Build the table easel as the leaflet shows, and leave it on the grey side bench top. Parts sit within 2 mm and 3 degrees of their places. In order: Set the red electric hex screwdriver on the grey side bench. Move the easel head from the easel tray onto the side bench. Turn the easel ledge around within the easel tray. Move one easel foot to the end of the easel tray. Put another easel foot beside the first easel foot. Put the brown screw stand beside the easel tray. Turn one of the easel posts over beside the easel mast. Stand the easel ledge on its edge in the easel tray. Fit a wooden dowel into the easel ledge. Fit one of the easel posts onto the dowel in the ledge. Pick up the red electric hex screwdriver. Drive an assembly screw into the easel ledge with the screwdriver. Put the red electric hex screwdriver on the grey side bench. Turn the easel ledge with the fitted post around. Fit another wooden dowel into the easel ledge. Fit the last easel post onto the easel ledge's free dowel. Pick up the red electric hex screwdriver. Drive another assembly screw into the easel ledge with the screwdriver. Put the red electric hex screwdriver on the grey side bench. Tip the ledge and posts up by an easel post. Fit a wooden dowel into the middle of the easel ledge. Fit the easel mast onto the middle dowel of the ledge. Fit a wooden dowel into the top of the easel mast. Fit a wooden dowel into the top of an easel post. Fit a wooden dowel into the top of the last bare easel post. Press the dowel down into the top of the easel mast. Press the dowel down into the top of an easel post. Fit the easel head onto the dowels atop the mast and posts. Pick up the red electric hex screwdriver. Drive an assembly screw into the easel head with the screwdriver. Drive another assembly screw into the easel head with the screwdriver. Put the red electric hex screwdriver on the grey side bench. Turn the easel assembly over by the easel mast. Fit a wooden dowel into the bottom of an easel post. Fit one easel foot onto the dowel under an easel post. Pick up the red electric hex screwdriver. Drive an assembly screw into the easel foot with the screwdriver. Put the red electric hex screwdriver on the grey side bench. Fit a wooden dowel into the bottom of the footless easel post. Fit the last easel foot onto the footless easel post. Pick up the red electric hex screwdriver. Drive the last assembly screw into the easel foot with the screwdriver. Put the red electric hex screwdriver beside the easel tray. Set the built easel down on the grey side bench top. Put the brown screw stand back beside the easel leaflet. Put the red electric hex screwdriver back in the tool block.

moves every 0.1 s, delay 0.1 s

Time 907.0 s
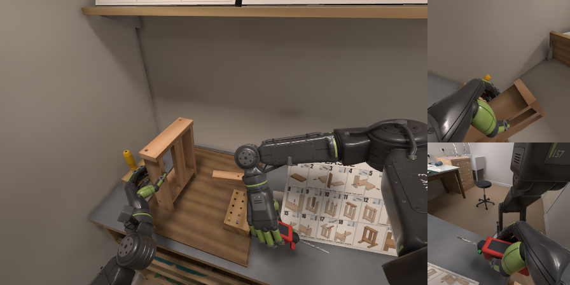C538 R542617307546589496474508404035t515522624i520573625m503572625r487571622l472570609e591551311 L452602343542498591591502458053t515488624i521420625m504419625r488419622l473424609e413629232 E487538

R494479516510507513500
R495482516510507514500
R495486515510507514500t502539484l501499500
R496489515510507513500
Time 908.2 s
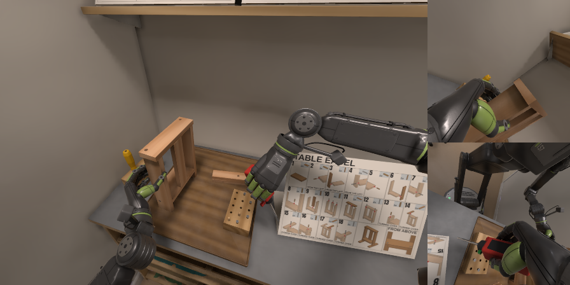C538 R535605330491593535435521427035t515522624i520573625m503572625r487571622l473569609e614552290 L452602344542498591591502458053t515488624i521420625m504419625r488419622l473424609e413629232 E487538

R497495514510507513500
R497496514511507514500
R496496514511507514500
R496496514510507513500
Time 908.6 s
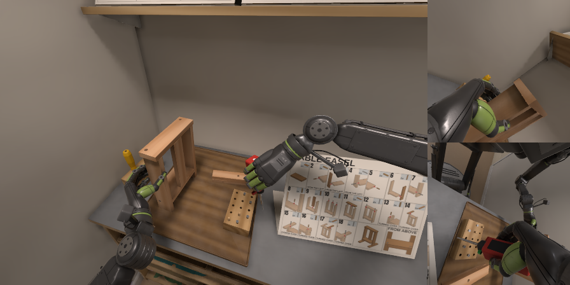C538 R533604337477583550423516438035t515522624i520573625m503572625r487571622l473569609e619555283 L452602344542498591591502458053t515488624i521420625m504419625r488419622l473424609e413629232 E487538

R496496512509506512500
R497497509508505510500
R498498506506503506500
R499498503503502504500
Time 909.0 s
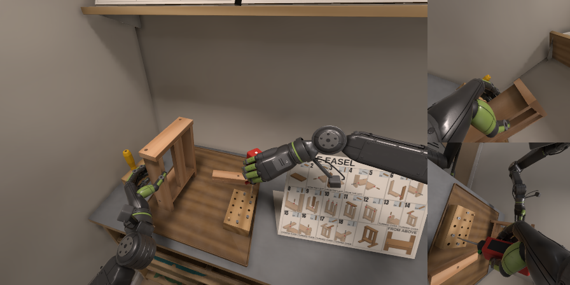C538 R531603343469572562416510447035t515522624i520573625m503572625r487571622l473569609e621557279 L452602344542498591591502458053t515488624i521420625m504419625r488419622l473424609e413629232 E487538

hold
R499498499t501539484m501487496l499499500
hold
hold
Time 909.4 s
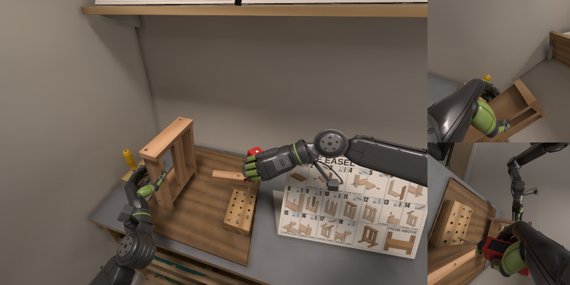C538 R531603344468570564415509448035t515522624i520573625m504572625r487571622l473569609e621557279 L452602344542498591591502458053t515488624i521420625m504419625r488419622l473424609e413629232 E487538

hold
hold
hold
R498498498
hold
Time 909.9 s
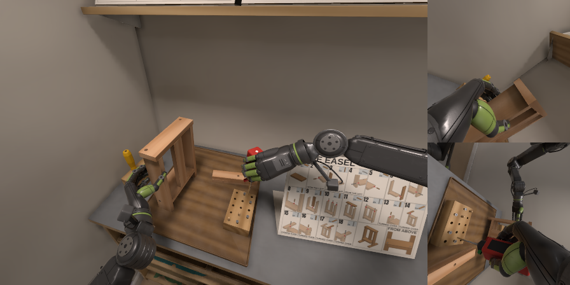C538 R531603344468570564415509448035t515522624i520573625m504572625r487571622l472569609e621557279 L452602344542498591591502458053t515488624i521420625m504419625r488419622l473424609e413629232 E487538

hold
Rl500498500
Lt503447480r499508499
hold
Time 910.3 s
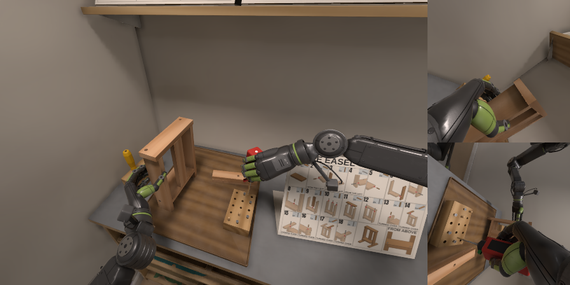C538 R531603344468570564415509448035t515522624i520573625m504572625r487571622l472569609e621557279 L452602344542498591591502458053t515488624i521420625m504419625r488419622l473424609e413629232 E487538

hold
R498502504e498498505
R496505510e495499510
R496506512499500500500e493500512
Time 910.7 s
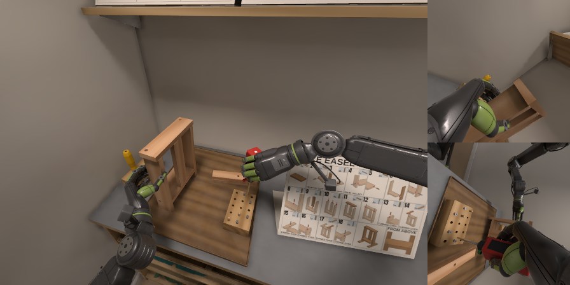C538 R530604346468570564415509447035t515522624i520573625m504572625r487571622l472569609e620557281 L452602344542498591591502458053t515488624i521420625m504419625r487419622l473424609e413629232 E487538

R496506511e494501511
R497504507499500501500t500539484i501475493e496501507
R498501504
R499499501
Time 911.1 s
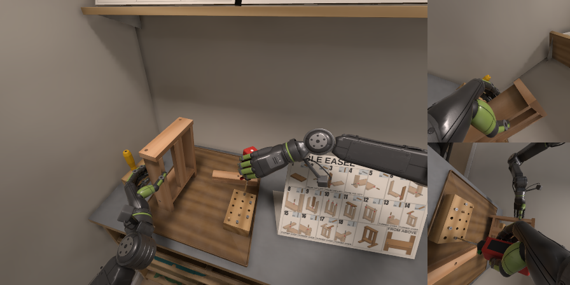C538 R529607350467571562415507447036t515522624i522573625m504572625r488571622l473569609e618558284 L452602344542498591591502458053t515488624i521420625m504419625r487419622l473424609e413629232 E487538

hold
hold
hold
R500498499
hold
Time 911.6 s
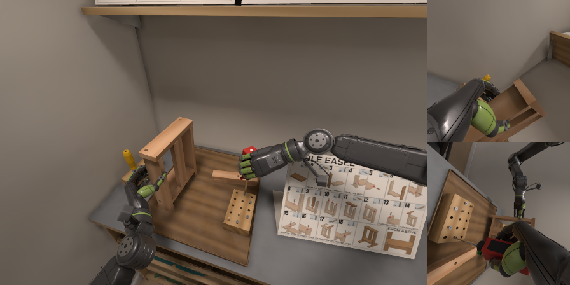C538 R529607350467571562415507447036t515521624i522572625m504572625r488571622l473569609e618558285 L452602344542498591591502458053t515488624i521420625m504419625r487419622l473424609e413629232 E487538

hold
hold
R499498499500500501500
R499499500500500502500
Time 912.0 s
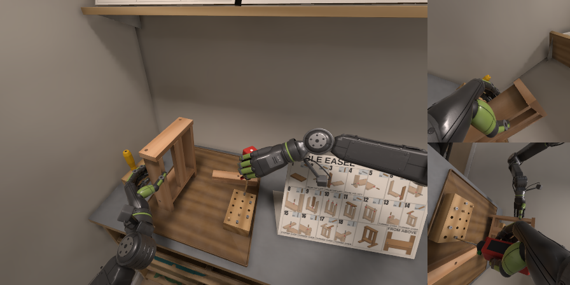C538 R529607350467571562415507447036t514521624i522572625m504572625r488571622l473569609e618558285 L452602344542498591591502458053t515488624i521420625m504419625r487419622l473424609e413629232 E487538

R499499500t501540484i498477493l501498500
hold
hold
hold
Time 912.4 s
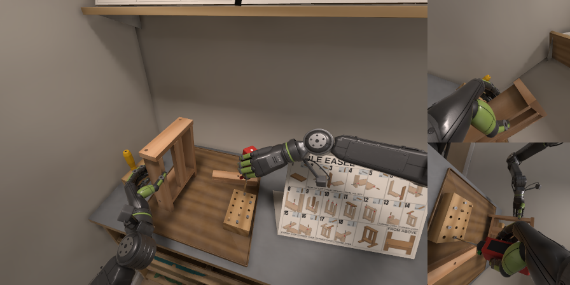C538 R529607351466570562415505447036t515521624i521573625m504572625r488571622l473569609e618558285 L452602344542498591591502458053t515488624i521420625m504419625r487419622l473424609e413629232 E487538

hold
hold
hold
R500499498
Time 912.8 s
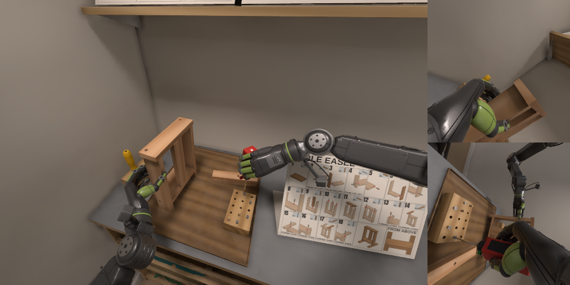C538 R529607350466570562415505447036t515521624i521573625m504572625r488571622l473569609e618558285 L452602344542498591591502458053t515488624i521420625m504419625r487419622l473424609e413629232 E487538

R500499497
hold
hold
hold
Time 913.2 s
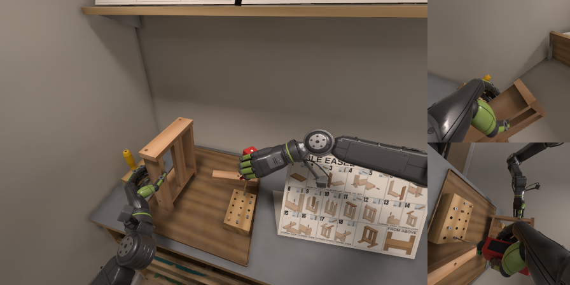C538 R529607350466570562415505447036t515521624i521573625m504572625r488571622l473569609e618558284 L452602344542498591591502458053t515488624i521420625m504419625r487419622l473424609e413629232 E487538

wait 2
R500499498
R501499498
Lt502447480r501508499
Rt502540484l499499500
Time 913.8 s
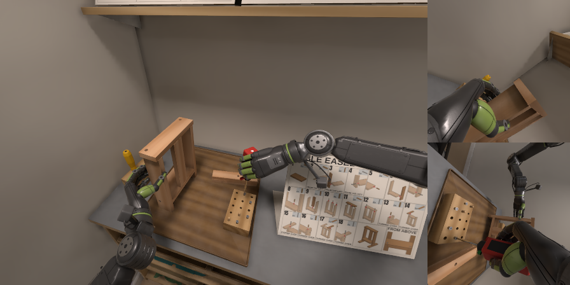C538 R529608350466570562415505447036t515521624i521573625m504572625r488571622l473569609e618558284 L452602344542498591591502458053t515488624i521420625m504419625r487419622l473424609e413629232 E487538

hold
hold
R499498498l500498499
hold
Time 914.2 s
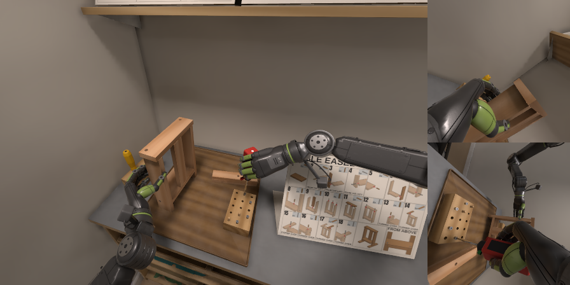C538 R529608350466570562415505447036t515522624i521573625m504572625r488571622l473569609e618558284 L452602344542498591591502458053t515488624i521420625m504419625r487419622l473424609e413629232 E487538

hold
hold
R500499499
R500499498
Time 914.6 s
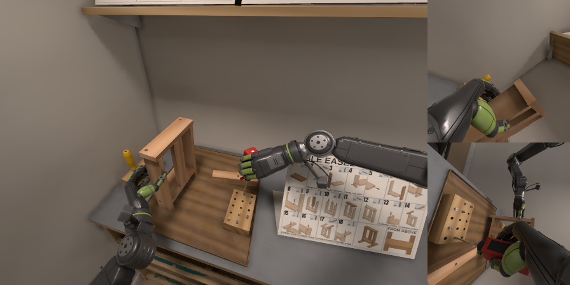C538 R529608350466570562415505447036t515521624i521573625m504572625r488571622l473569609e618558284 L452602344542498591591502458053t514488624i521420625m504419625r487419622l473424609e413629232 E487538

R500500498
hold
hold
R499501499
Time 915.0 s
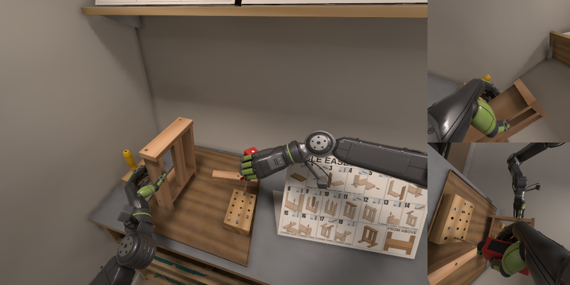C538 R529608350466570562415505447036t514521624i521573625m504572625r487571622l473569609e619558284 L452602344542498591591502458053t514488624i521420625m504419625r487419622l473424609e413629232 E487538

R499502499
R500503499
R500503499
hold
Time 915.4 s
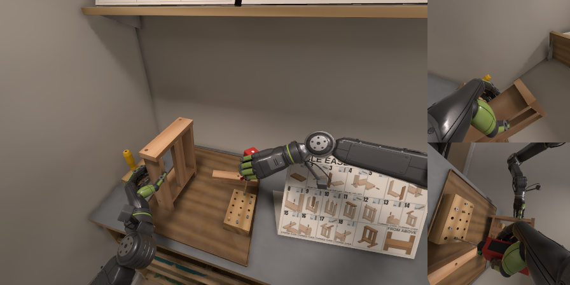C538 R529608350465570563415505447036t514521624i520573625m504572625r487571622l473569609e619558284 L452602344542498591591502458053t514488624i521420625m504419625r487419622l473424609e413629233 E487538

hold
hold
Rt504540485r500495499l501498500
hold
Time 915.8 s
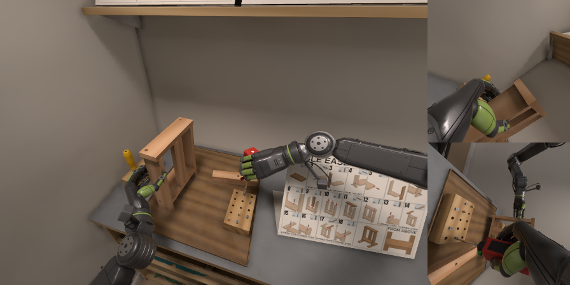C538 R529608350465570563415505447036t514521624i520573625m504572625r487571622l473569609e619559284 L452602344542498591591502458053t514488624i521420625m504419625r487419622l473424609e413629233 E487538

hold
hold
hold
hold
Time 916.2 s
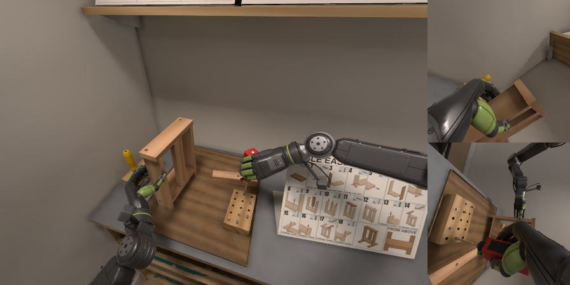C538 R529609350465570562415505447036t514521624i521573625m504572625r487571622l473569609e619559284 L452602344542498591591502458053t514488624i521420625m504419625r487419622l473424609e413629232 E487538

hold
hold
hold
hold
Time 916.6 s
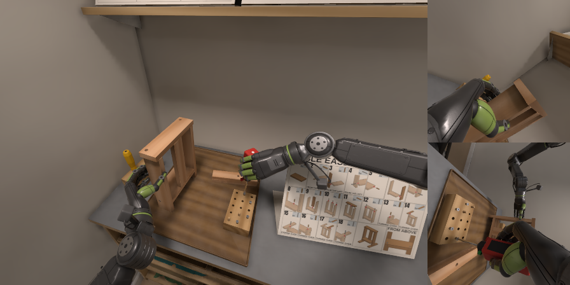C538 R529609350465570562415505447036t514521624i521573625m504572625r487571622l473569609e619559284 L452602344542498591591502458053t514488624i521420625m504419625r487419622l473424609e413629232 E487538

hold
hold
Rt505540484l500499500
hold
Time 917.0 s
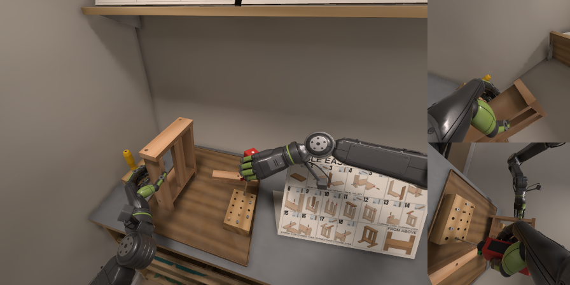C538 R529609350465570562415505447036t514521624i521573625m504572625r487571622l473569609e619559284 L452602344542498591591502458053t514488624i521420625m504419625r487419622l473424609e413629232 E487538

hold
hold
hold
hold
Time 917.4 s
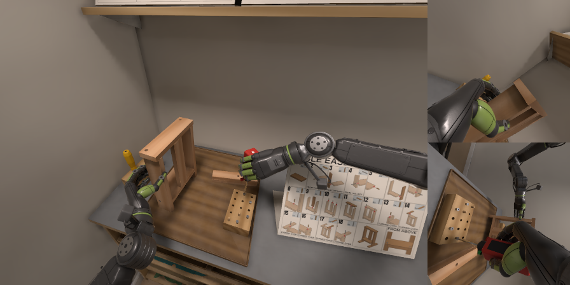C538 R529609350465570562415505447036t515521624i521573625m504572625r487570622l473569609e619559284 L452602344542498591591502458053t514488624i521420625m504419625r487419622l473424609e413629232 E487538

hold
hold
hold
hold
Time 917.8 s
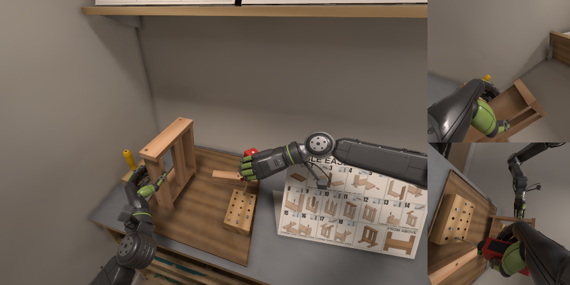C538 R529609350465570562415505447036t515521624i521573625m504572625r487570622l473569609e619559284 L452602344542498591591502458053t514488624i521420625m504419625r487419622l473424609e413629232 E487538

hold
hold
hold
hold
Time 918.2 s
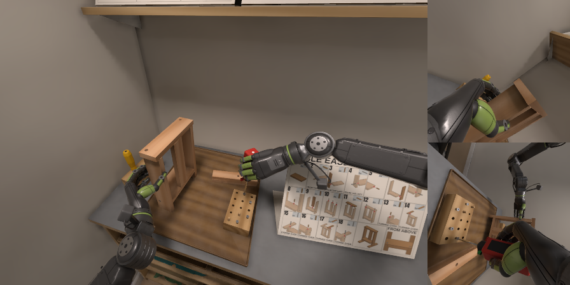C538 R529609350465570562415505447036t515521624i521573625m504572625r487570622l473569609e619559284 L452602344542498591591502458053t514488624i521420625m504419625r487419622l473424609e413629232 E487538

hold
hold
hold
hold
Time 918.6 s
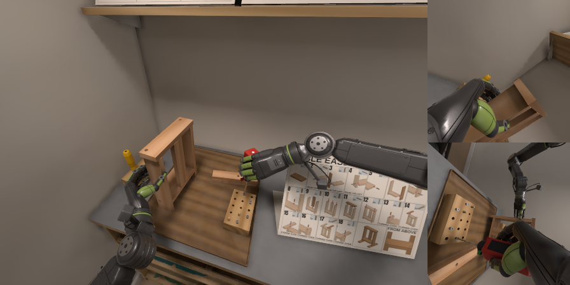C538 R529609350465570562415505447036t515521624i521573625m504572625r487570622l473569609e619559284 L452602344542498591591502458053t514488624i521420625m504419625r487419622l473424609e413629232 E487538

hold
hold
hold
hold
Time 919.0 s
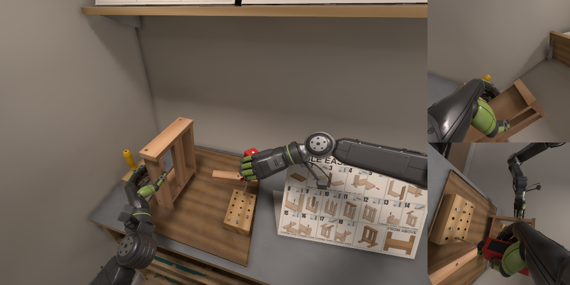C538 R529609350465570562415505447036t515521624i521573625m504572625r487570622l473569609e619559284 L452602344542498591591502458053t514488624i521420625m504419625r487419622l473424609e413629232 E487538

hold
hold
hold
hold
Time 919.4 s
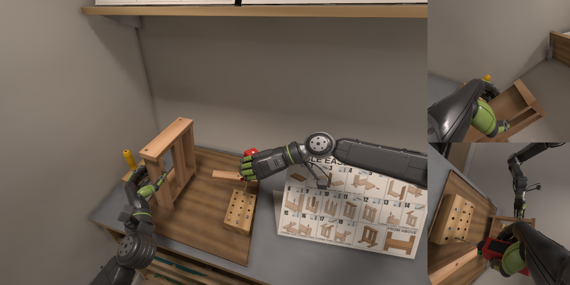C538 R529609350465570562415505447036t515521624i521573625m504572625r487570622l473569609e619559284 L452602344542498591591502458053t514488624i521420625m504419625r487419622l473424609e413629232 E487538

hold
hold
hold
hold
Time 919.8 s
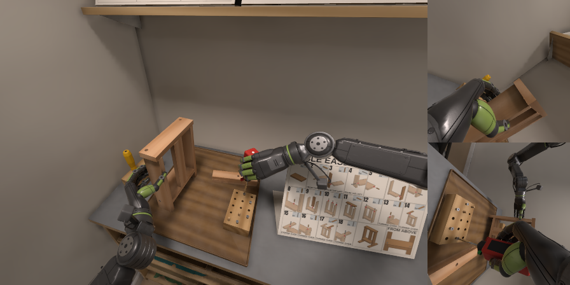C538 R529609350465570562415505447036t515521624i521573625m504572625r487570622l473569609e619559284 L452602344542498591591502458053t514488624i521420625m504419625r487419622l473424609e413629232 E487538

hold
hold
hold
hold
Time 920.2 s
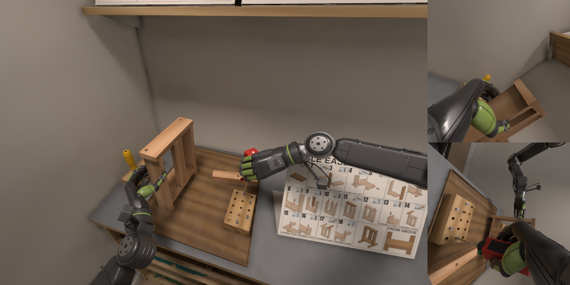C538 R529609350466570562415505447036t515521624i521573625m504572625r487570622l473569609e619559284 L452602344542498591591502458053t514488624i521420625m504419625r487419622l473424609e413629232 E487538

hold
hold
hold
hold
